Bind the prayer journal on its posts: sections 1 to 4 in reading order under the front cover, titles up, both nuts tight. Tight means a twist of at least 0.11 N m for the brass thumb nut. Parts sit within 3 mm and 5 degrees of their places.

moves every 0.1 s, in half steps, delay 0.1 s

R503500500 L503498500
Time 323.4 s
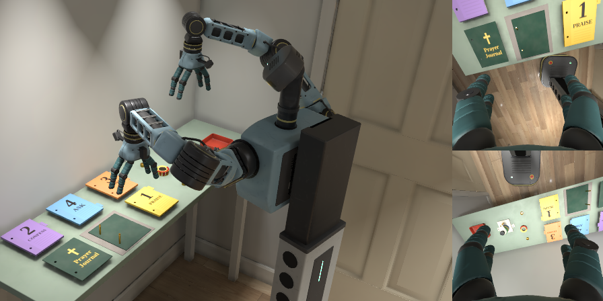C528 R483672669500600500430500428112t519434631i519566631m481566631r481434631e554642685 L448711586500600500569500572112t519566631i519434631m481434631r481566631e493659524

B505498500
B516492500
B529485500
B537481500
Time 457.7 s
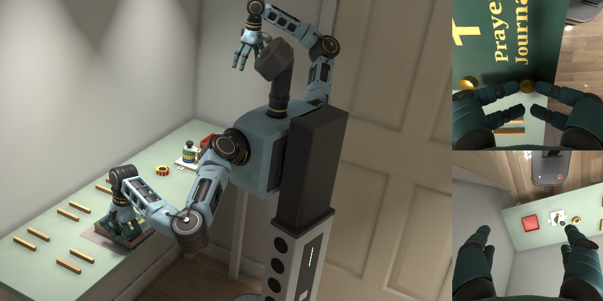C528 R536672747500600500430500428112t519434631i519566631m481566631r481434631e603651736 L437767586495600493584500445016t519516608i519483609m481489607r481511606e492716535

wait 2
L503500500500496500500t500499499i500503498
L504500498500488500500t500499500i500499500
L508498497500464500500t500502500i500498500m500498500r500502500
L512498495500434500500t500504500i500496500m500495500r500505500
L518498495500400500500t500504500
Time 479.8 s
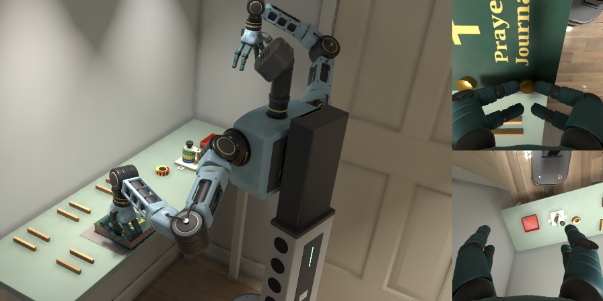C528 R536671746500600500430500428112t519434631i519566631m481566631r481434631e603651736 L437768587496600493585500447016t519516609i519483609m481488608r481512608e492717535

L501498499500498500500t500498499i500502499m500501500r500499500
L501498499500494500500t500501500i500499500m500499500r500501500
L505496497500478500500t500502500i500498500m500497500r500503500
L510494495500450500500t500504500i500496500m500494500r500505500
L515494495500418500500t500504500i500496500r500505501
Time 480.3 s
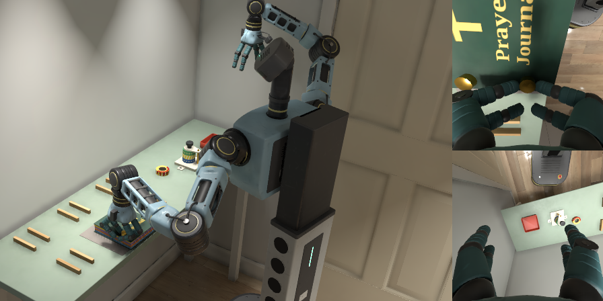C528 R536672747500600500430500428112t519434631i519566631m481566631r481434631e603651736 L438767586496600492588500453020t519518609i519481609m481487608r481514608e492717535

L520496496500386500500i500498500m500495501r500505501
L524498500500366500500t500501500r500504501
L526500504500356500500m500497501
L526500507500354500500e508532515
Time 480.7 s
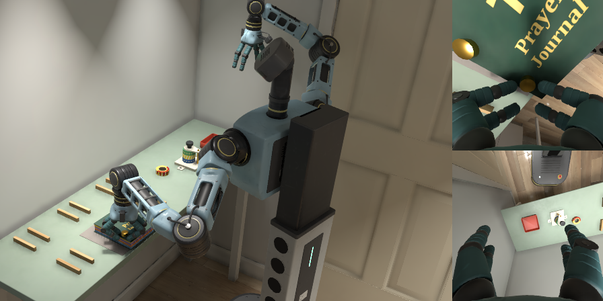C528 R536671746500600500430500428112t519434631i519566631m481566631r481434631e603651736 L441767586501600492599500514026t519521610i519479609m481481608r481519608e493721537

L522500511500354500500e505524512
L521500516499352499500e500508506
L515498519500352500500e497502503
L511498521500352500500e499500501
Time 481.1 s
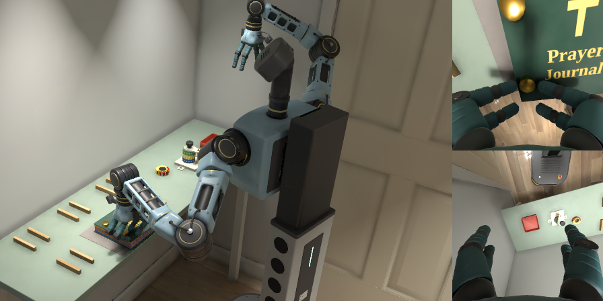C528 R536671746500600500430500428112t519434631i519566631m481566631r481434631e603651735 L444767588507600495557500583026t519521610i519479609m481480609r481520609e495726539

L506500524500352500500e500510506
L500500524500352500500e499506504
L496500523501352499500e500514508
L491498522501352499500e500506503
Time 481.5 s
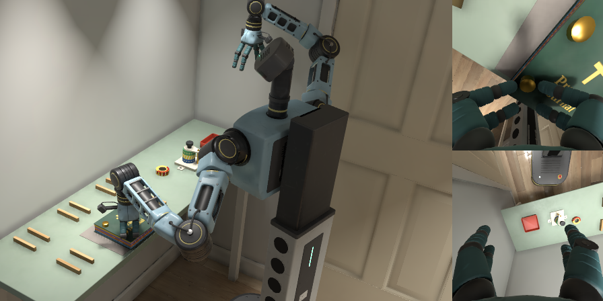C528 R536671747500600500430500428112t519434631i519566631m481566631r481434631e603651736 L445767592508600502477500597026t519521610i519479609m481480609r481520609e495727539

L488498519501352499500e502512507
L484498515500352500500e500508506
L481500510500352500500e502506504
L478498507500352500500e503514508
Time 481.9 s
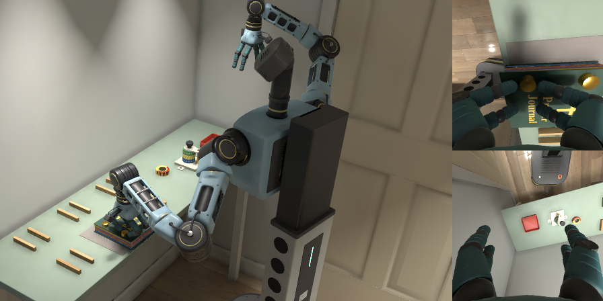C528 R536671747500600500430500428112t519434631i519566631m481566631r481434631e603651736 L442767595505600508412500548026t519521610i519479609m481480609r481520609e495728540

L477498501500352500500e500508506
L477498496500352500500e500510506
L478500491500352500500e500506503
L479500487500352500500e500504503
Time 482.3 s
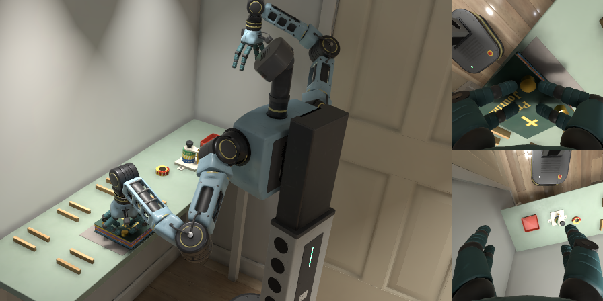C528 R536672747500600500430500428112t519434631i519566631m481566631r481434631e603651736 L438767596497600508406500467026t519521610i519479609m481480609r481520609e495730541

L483500483500352500500e501502501
L489500479500352500500e500500500
L494500476500352500500e500500500
L497498476500352500500e500502500
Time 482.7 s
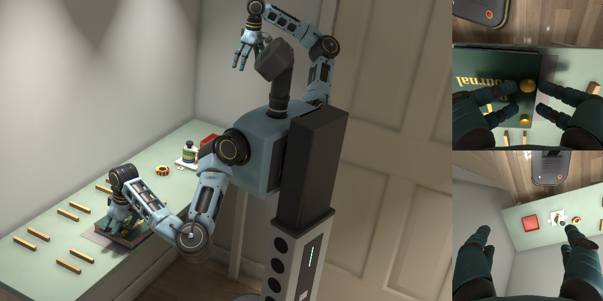C528 R536672747500600500430500428112t519434631i519566631m481566631r481434631e603651736 L435767593492600503462500408026t519521610i519479609m481480609r481520609e495730542

L503498476500352500500e503514508
L504498480500378500500e505520512
L506500487500422500500
hold
